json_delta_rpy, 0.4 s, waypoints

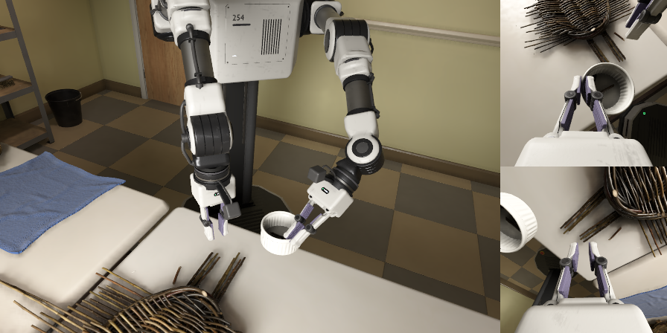R 647 -272 119, 2 4 -100, 12 -99 -3, 18. L 715 -127 117, 17 -72 -67, -97 -23 0, 7. Camera 1154 -412 628, -77 31 -56, 35 94 4

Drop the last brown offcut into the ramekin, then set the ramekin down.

{"right": {"position": {"x": -11.6, "y": -68.1, "z": -50.3}, "rotation": {"roll": -1.6, "pitch": 1.2, "yaw": -26.3}}, "left": {"position": {"x": -0.3, "y": 0.2, "z": 0.6}, "rotation": {"roll": 0.0, "pitch": 0.2, "yaw": 0.0}, "grip": 0.00}}
